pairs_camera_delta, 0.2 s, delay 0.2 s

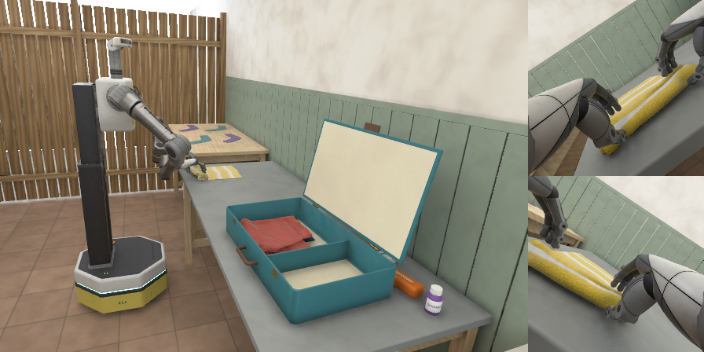R -406 -17 2142, 46 68 57, 73 -65 20, 39, tips 14 24 134, 25 78 136, 6 79 135, -12 79 131. L -486 -72 2287, 54 79 31, -83 56 2, 38, tips 14 -25 134, 25 -79 136, 6 -79 135, -11 -80 131. Base. Camera 685, 5 -95 -30

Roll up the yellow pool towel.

R: position x=-1 y=+8 z=+2 rotation rx=-5.5 ry=-2.2 rz=+9.2 grip=-14 thumb thumb_x=+1 thumb_y=+7 thumb_z=+0 index index_x=+0 index_y=-8 index_z=+0 middle middle_x=+0 middle_y=-8 middle_z=+0 ring ring_x=+0 ring_y=-8 ring_z=+0 | L: position x=-17 y=+11 z=-3 rotation rx=-1.4 ry=-2.9 rz=+6.8 grip=-11 thumb thumb_x=+0 thumb_y=-4 thumb_z=+0 index index_x=+0 index_y=+9 index_z=+0 middle middle_x=+0 middle_y=+8 middle_z=+0 ring ring_x=+0 ring_y=+8 ring_z=+0 | base forward=+0 left=+0 turn_left=+0.0
